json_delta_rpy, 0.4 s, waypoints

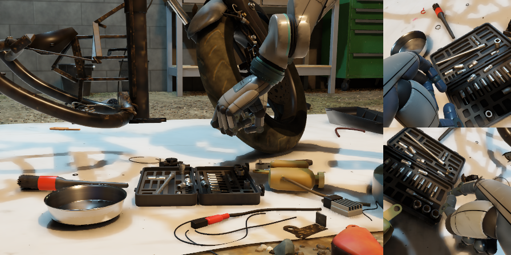R 535 59 126, -25 4 -97, 84 51 -20, 0, tips 32 78 94, 29 110 116, 5 29 74, -8 26 69, -19 28 64. L 488 262 140, 1 -29 -96, -83 -53 15, 5, tips 17 -30 103, 18 -64 104, 6 -36 86, -9 -31 78, -18 -32 70. Camera 127 1023 294, 52 -84 -16, -85 -53 0

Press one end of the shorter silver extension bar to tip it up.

{"right": {"position": {"x": 5.0, "y": 8.7, "z": -34.2}, "rotation": {"roll": 0.9, "pitch": 4.7, "yaw": 1.0}, "thumb": {"thumb_x": 0.2, "thumb_y": -0.1, "thumb_z": 0.9}, "middle": {"middle_x": 0.0, "middle_y": -0.1, "middle_z": 0.4}, "ring": {"ring_x": -0.4, "ring_y": -0.2, "ring_z": 0.3}, "little": {"little_x": 0.5, "little_y": 0.0, "little_z": 0.1}}, "left": {"position": {"x": 35.8, "y": -57.0, "z": -54.6}, "rotation": {"roll": -5.7, "pitch": 0.1, "yaw": 1.9}, "grip": 0.00, "thumb": {"thumb_x": 0.9, "thumb_y": -8.0, "thumb_z": -2.5}, "index": {"index_x": 1.6, "index_y": 10.0, "index_z": -4.1}, "middle": {"middle_x": 0.2, "middle_y": -0.2, "middle_z": -1.3}, "ring": {"ring_x": 0.0, "ring_y": 0.2, "ring_z": -1.9}, "little": {"little_x": 0.5, "little_y": -0.3, "little_z": 0.1}}}
